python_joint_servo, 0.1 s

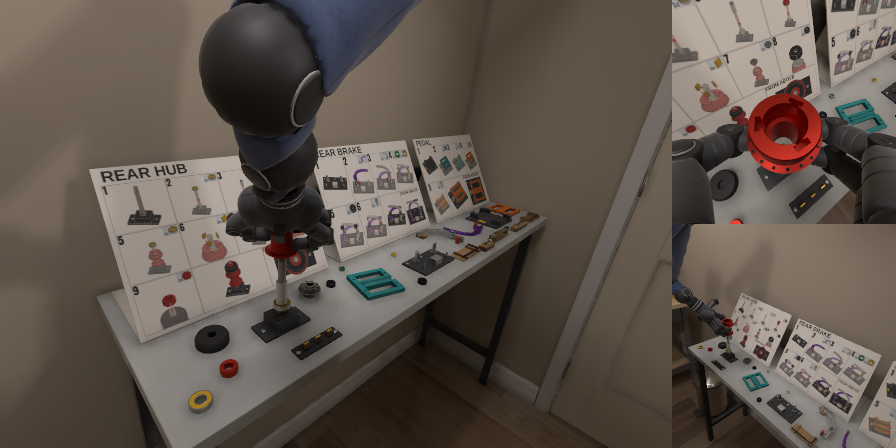R joints 125 13 -142 108 -80 -7 -36, 826 -296 176, 37 -63 -68, -87 -50 -1, 28, tips 0 -27 158, 15 22 160, -15 26 159. Torso joints 674. Base. Camera 548 162 421, 34 -86 -38, -92 -39 7
arm.servo_j([2.184, 0.231, -2.471, 1.883, -1.390, -0.123, -0.636])
arm.gripper.move(0.028)
arm.move_thumb(0.000, -0.027, 0.158)
arm.move_index(0.015, 0.022, 0.160)
arm.move_middle(-0.015, 0.026, 0.159)
torso.move(0.674)
base.move(0.000, 0.000, 0.000)

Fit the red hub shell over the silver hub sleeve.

arm.servo_j([2.165, 0.230, -2.475, 1.881, -1.386, -0.138, -0.625])
arm.gripper.move(0.014)
arm.move_thumb(0.000, -0.014, 0.152)
arm.move_index(0.015, 0.007, 0.153)
arm.move_middle(-0.015, 0.016, 0.155)
